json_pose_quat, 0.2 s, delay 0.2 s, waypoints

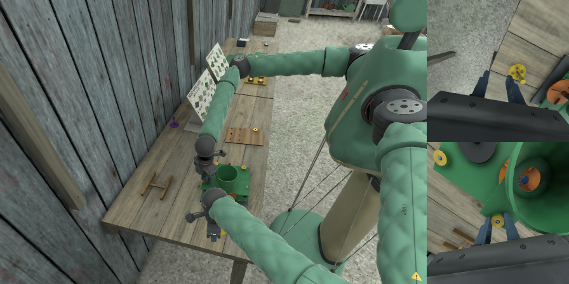R 670 239 124, 0 -1 -100, -81 58 0, 26. L 571 479 121, 0 -1 -100, 19 -98 1, 36. Base. Camera 484 890 944, 17 -73 -66, -97 -24 2
{"right": {"position": [0.670, 0.239, 0.124], "rotation": [0.000, 0.456, -0.890, 0.003], "gripper": 0.026}, "left": {"position": [0.571, 0.479, 0.121], "rotation": [0.004, 0.996, 0.094, 0.000], "gripper": 0.036}, "base": [0.000, 0.000, 0.000]}

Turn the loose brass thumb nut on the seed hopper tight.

{"right": {"position": [0.671, 0.239, 0.124], "rotation": [0.001, 0.427, -0.904, 0.003], "gripper": 0.000}, "left": {"position": [0.571, 0.479, 0.122]}, "base": [0.000, 0.000, -0.001]}
